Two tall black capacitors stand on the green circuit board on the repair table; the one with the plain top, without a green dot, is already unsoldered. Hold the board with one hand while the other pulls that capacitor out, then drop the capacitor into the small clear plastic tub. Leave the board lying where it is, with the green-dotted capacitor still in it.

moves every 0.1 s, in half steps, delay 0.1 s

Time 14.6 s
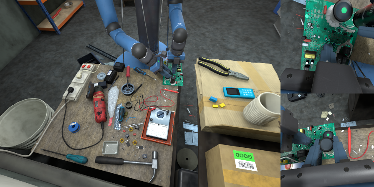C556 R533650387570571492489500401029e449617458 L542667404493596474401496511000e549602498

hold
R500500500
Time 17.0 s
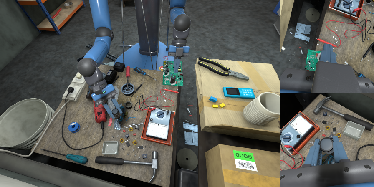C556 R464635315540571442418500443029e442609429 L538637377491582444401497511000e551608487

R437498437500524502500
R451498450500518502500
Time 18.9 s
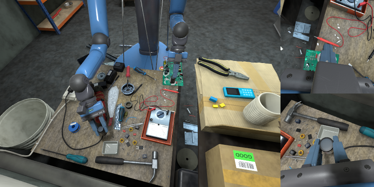C556 R450644300529571436409500459029e438610417 L538646377491582444401497511000e551617487

R513502471
R519504458
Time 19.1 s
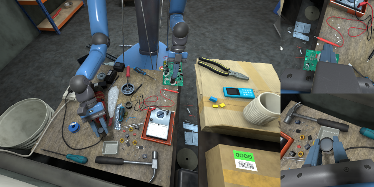C556 R451644298529571436409500459029e438610416 L538646377491582444401497511000e551617487

R522510450498500500500
R519524456
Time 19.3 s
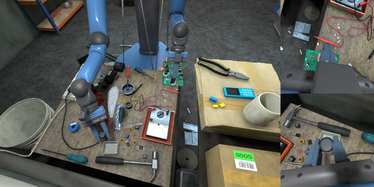C556 R453645293529571436409500459029e439606412 L538646377491582444401497511000e551617487

R514538467
R508542483
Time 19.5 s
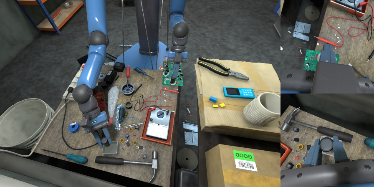C556 R455648288529571435409500459029e440602407 L538646377491582444401497511000e551617487

R503536494
R500528500
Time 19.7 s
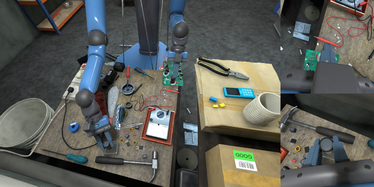C556 R456653287529570435409500459029e440599404 L538646377491582444401497511000e551617487

R500516500
R500508502
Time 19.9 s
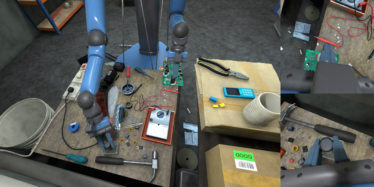C556 R456656287529570435409500459029e440599403 L538646377491582444401497511000e551617487

hold
hold
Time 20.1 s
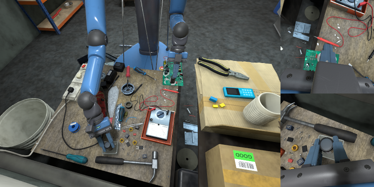C556 R456656287529570435409500459029e440598403 L538646377491582444401497511000e551617487

hold
R500498500500500500535 L500500500500500500540
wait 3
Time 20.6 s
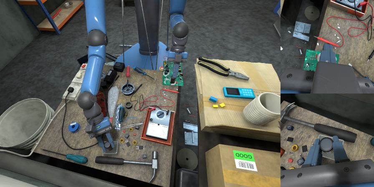C556 R456656287529570435409500459029e440598403 L538646377491582444401497511000e551617487

hold
R500500500
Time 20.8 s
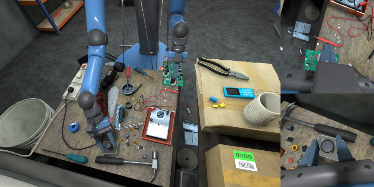C556 R456656287529570435409500459048e440598403 L538646377491582444401497511000e551617487

hold
hold
